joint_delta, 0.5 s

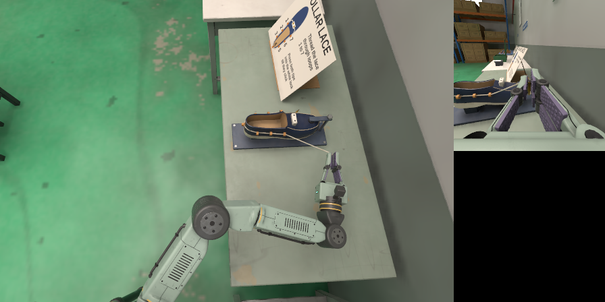R joints -14 111 112 83 -26 -93 72, 971 -101 227, 84 54 0, 54 -84 1, 5. Torso joints 608. Base. Camera 532 -35 1024, 27 24 -93, 67 -74 0

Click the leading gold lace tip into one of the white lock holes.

R589506447401511496591495 T499
